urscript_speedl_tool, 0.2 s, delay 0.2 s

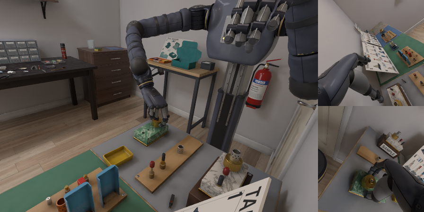R 17 344 573, -1 100 0, 69 1 -73, 47, tips 15 16 124, 23 78 126, 6 77 125, -10 40 66, -21 39 59. L 148 17 307, -11 98 -13, 63 17 75, 96, tips 15 12 123, 21 -106 124, 4 -106 125, -13 -107 122, -28 -104 102. Camera 404, 3 44 90, 100 -7 0

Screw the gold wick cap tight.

speedl(in_tool([-0.001, 0.002, -0.004, 0.00, 0.00, -1.93]), a=5) # right
rq_move(130) # right
set_thumb([0.000, 0.000, 0.000]) # right
set_index([0.000, 0.000, 0.000]) # right
set_middle([0.000, 0.000, 0.000]) # right
set_ring([0.000, 0.000, 0.000]) # right
set_little([0.000, 0.000, 0.000]) # right
speedl(in_tool([0.000, 0.000, 0.000, 0.00, 0.00, 0.00]), a=5) # left
rq_move(0) # left
set_thumb([0.000, 0.000, 0.000]) # left
set_index([0.000, 0.000, 0.000]) # left
set_middle([0.000, 0.000, 0.000]) # left
set_ring([0.000, 0.000, 0.000]) # left
set_little([0.000, 0.000, 0.000]) # left
